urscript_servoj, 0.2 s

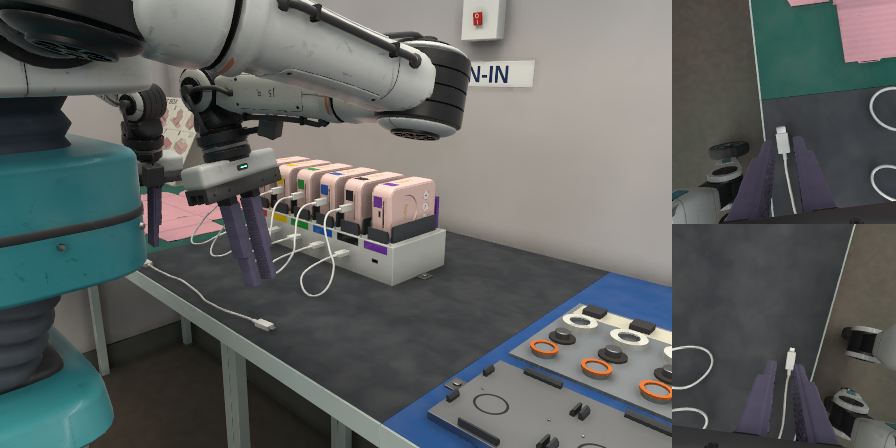R joints 75 10 -93 115 -109 103 9, 316 -31 78, 11 -19 -97, -99 -12 -9, 19. L joints 99 67 -126 132 -110 77 -20, 308 318 48, -1 17 -98, 100 2 -1, 22. Torso joints 387. Base. Camera -84 -599 349, 67 69 -28, 72 -70 0
servoj([1.3119, 0.1761, -1.6300, 2.0072, -1.9037, 1.8019, 0.1490]) # right
rq_move(217) # right
servoj([1.7299, 1.1658, -2.1932, 2.3064, -1.9157, 1.3460, -0.3542]) # left
rq_move(211) # left
set_torso([0.387])
set_base([0.000, 0.000, 0.0000])

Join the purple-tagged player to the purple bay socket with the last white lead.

servoj([1.3422, 0.1103, -1.7194, 1.8648, -1.8060, 1.7613, 0.1723]) # right
servoj([1.7290, 1.1648, -2.1932, 2.3063, -1.9161, 1.3452, -0.3544]) # left
set_base([0.000, 0.000, 0.0002])
